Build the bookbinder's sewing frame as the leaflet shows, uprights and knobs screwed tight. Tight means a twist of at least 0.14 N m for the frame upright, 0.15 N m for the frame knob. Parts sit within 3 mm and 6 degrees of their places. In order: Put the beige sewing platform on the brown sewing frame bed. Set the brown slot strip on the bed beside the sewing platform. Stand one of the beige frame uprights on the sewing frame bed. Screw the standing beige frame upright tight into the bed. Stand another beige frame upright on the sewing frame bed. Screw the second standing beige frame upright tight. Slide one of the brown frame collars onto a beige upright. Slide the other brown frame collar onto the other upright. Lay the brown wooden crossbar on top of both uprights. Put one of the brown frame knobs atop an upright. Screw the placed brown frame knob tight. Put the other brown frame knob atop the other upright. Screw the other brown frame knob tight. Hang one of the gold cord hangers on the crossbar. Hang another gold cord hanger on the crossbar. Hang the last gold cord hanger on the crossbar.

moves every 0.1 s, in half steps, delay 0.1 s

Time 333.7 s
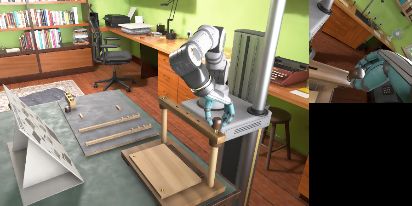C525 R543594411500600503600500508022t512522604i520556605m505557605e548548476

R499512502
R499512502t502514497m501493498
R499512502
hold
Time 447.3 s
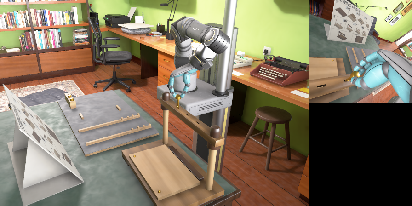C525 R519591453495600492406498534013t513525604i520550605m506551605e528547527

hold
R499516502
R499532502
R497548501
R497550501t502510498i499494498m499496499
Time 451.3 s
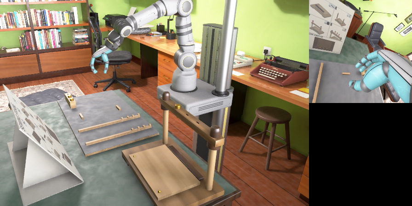C525 R432594531499599489400500509032t513517604i520562605m506561605e527527570

R371538616499488502500
R371544614499488502500e398532534
R373548615499490502500
R375554611500490500500
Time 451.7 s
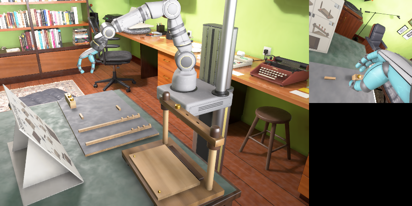C525 R412600548499599489400500503032t513517604i520562605m506561605e512531573

R378560610498490499500
R380570605498490499500
R386582601499490502500
R393596595499490502500
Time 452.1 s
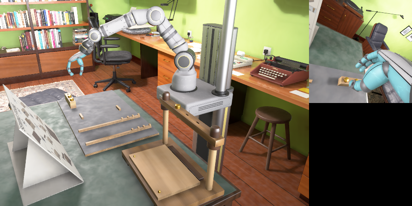C525 R394610565501599488400501498032t513517604i520562605m506561605e495543582

R407614582499492502500
R425626566499494502500
R451622542
R473604521
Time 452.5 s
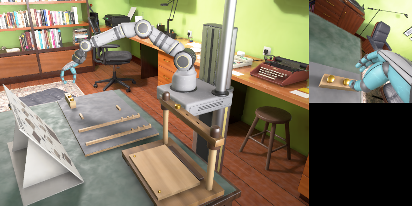C525 R381628577501599488400500494032t513517604i520562605m506561605e482560589

R489568506500498500500
R496538498
hold
hold
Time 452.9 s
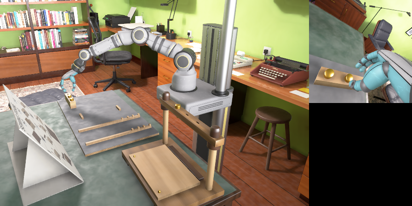C525 R379636578501599488400500493032t513517604i520562605m506561605e479565589

hold
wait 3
R502500496
hold
hold
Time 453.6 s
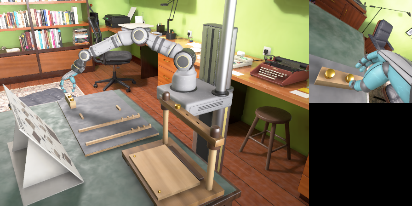C525 R380637577501599488400500493032t513517604i520562605m506561605e479566589

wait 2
R502512501
R503526499t500503500i499497500m500497500
R503538499t500508500i499491500m500492500
R501540498t500502500i500497500m500499500
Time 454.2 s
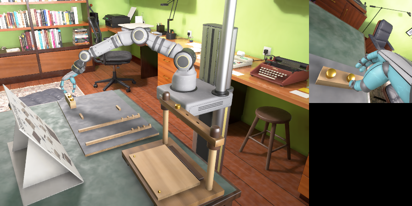C525 R380639577501599488400500493029t513518604i520560605m506560605e479567589

Rt500506499i500497499m499498499
R500516500t500503500i500496500m500496500
R500506500m500496500
Rt500502500m500496500
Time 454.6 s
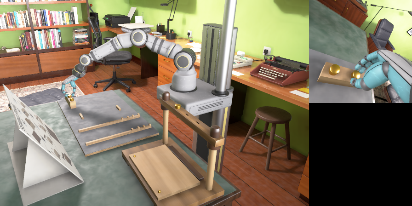C525 R380643577501599488400500493018t513524604i520554605m506555605e478568589

Rt500503500i500497500m500496500
Ri500498499m500499499
Rt500507498i499496498m500497498
Rt501512496i499494498m499495498
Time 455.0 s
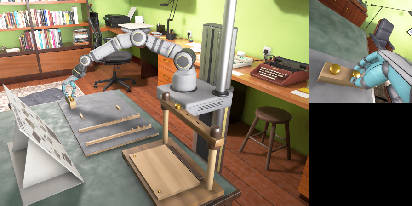C525 R380643577501599488400500493015t513526604i520552605m506553605e478568589

R500494500
R500472500i499493498m500494498
R500444500t501511497
R500414500m500494498
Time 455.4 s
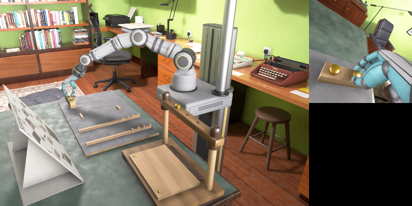C525 R380642577501599488400500493013t513527604i520552605m505553605e478568589

R500396500
R500394500
R500406500
R503436499
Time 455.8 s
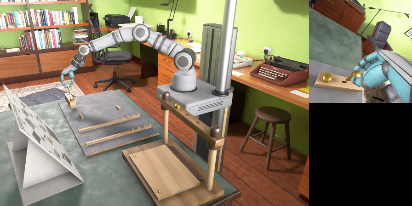C525 R380625577501599488400500493013t513527604i520552605m505552605e482561588

R503464499
hold
hold
hold
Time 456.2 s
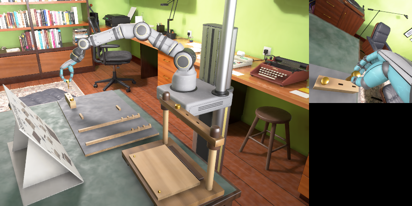C525 R380621577501599488400500493013t513527604i520552605m505552605e482559588

hold
B500504500
B501517500
B501532500
B502543501
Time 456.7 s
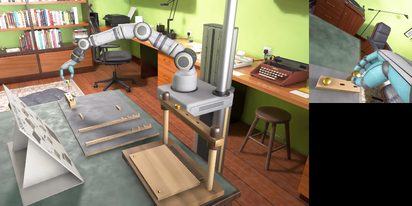C525 R382621572501599487400500493013t513527604i520552605m505552605e485559583

B502543501
B501534501
B500517500
R497500507
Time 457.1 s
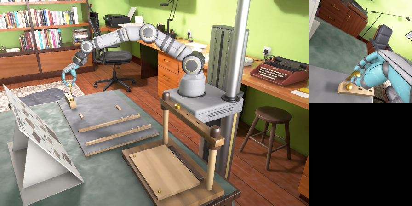C525 R390621558501599488400500493013t513527604i520552605m505552605e491559570

hold
hold
hold
hold
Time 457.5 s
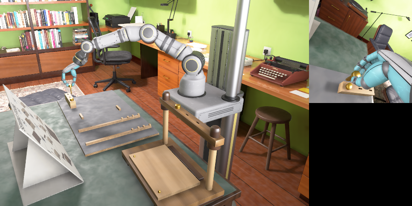C525 R389621559501599488400500493013t513527604i520552605m505552605e491559571

hold
R521492481
R546482459
R581470431
R605460411
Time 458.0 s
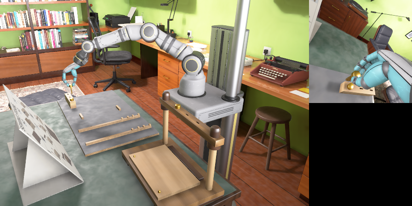C525 R392620556501599488400500493013t513527604i520552605m505552605e495553569

R620456396
R629454391
R631454387
R632454388499502497500
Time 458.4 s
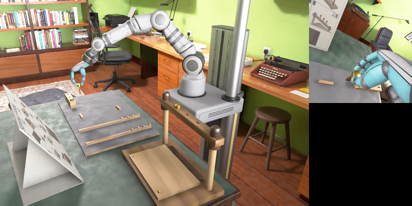C525 R407614543500599488400499493013t513527604i520552605m505552605e506541564

R633454386
R633456386
R631456385
R631456387
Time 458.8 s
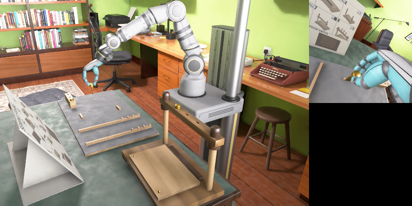C525 R430606523500599487400500494013t513527604i520552605m505552605e527529554

R631456387501502498500
R631456385
R631458385
R631458385
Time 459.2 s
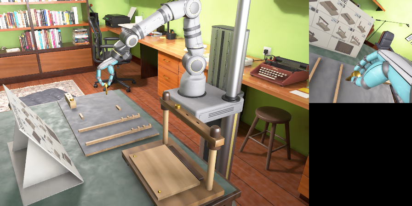C525 R448600508501599488400500494013t513527604i520552605m505552605e538527553

R631458387500502500500
R631458387
R631460387
R631462387
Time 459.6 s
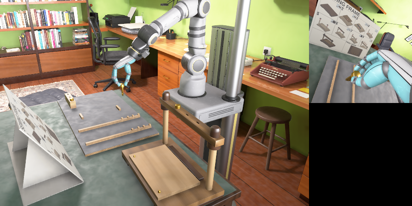C525 R470593488500599488400500496013t513527604i520552605m505552605e549526553

R631462387
R631464385
R631466385499502497500
R631468385
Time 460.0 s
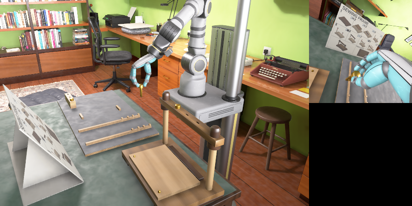C525 R488588473500599488400499496013t513527604i520552605m505552605e548526551

R631470385
R631474385e422530409
R628484388e432542391
R620498396
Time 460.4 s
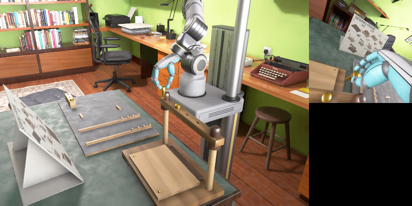C525 R511583452501599488400500497013t513527604i520552605m505552605e535530538

R591522422
R558540451
R528538477
R510526493
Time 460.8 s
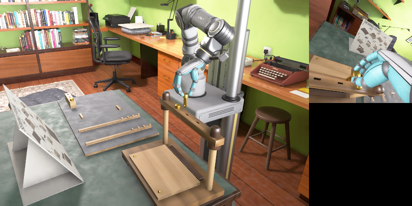C525 R525586440501599488400500497013t513527604i520552605m505552605e532536525

hold
hold
hold
R497498501
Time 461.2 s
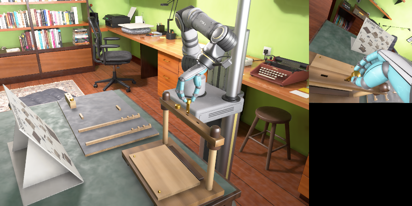C525 R526589439501599488400500497013t513527604i520552605m505552605e532536525

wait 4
R496498505
hold
hold
hold
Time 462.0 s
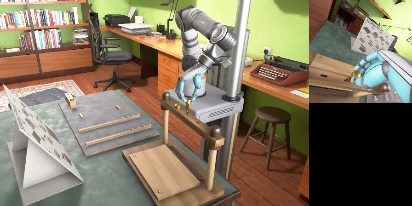C525 R526589440501599488400500497013t513527604i520552605m505552605e532536525

hold
R497500501504502502500
R496500498505502502500
R496502498
R498504499504500502500t500512496i499494499m500494497
R497506501
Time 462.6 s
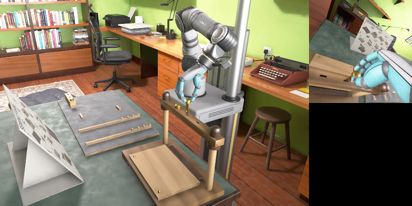C525 R526589439500600490400499497013t513527604i520552605m505552605e532537523

R497506501
R497508503
R497508501
R497506503
